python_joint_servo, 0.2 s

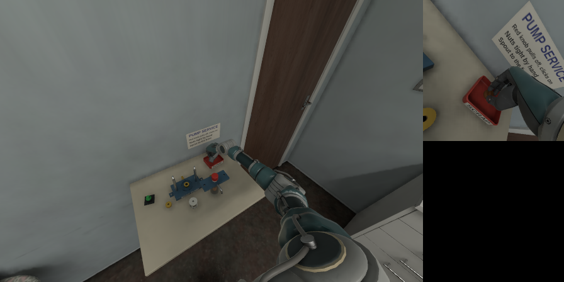R joints 33 40 -30 64 52 -40 -16, 664 -352 948, 15 -10 -98, 96 27 12, 7, tips 15 33 125, 22 56 126, 4 53 125, -12 49 121, -28 51 110. Torso joints 892. Base. Camera 128 -47 1622, 66 -37 -66, -49 -87 0
arm.servo_j([0.578, 0.703, -0.531, 1.115, 0.902, -0.693, -0.276])
arm.gripper.move(0.007)
arm.move_thumb(0.015, 0.033, 0.125)
arm.move_index(0.022, 0.056, 0.126)
arm.move_middle(0.004, 0.053, 0.125)
arm.move_ring(-0.012, 0.049, 0.121)
arm.move_little(-0.028, 0.051, 0.110)
torso.move(0.892)
base.move(0.000, 0.000, 0.000)

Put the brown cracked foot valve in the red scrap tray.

arm.servo_j([0.573, 0.683, -0.536, 1.077, 0.905, -0.661, -0.299])
arm.gripper.move(0.000)
arm.move_thumb(0.016, 0.038, 0.123)
arm.move_index(0.021, 0.050, 0.124)
arm.move_middle(0.004, 0.053, 0.124)
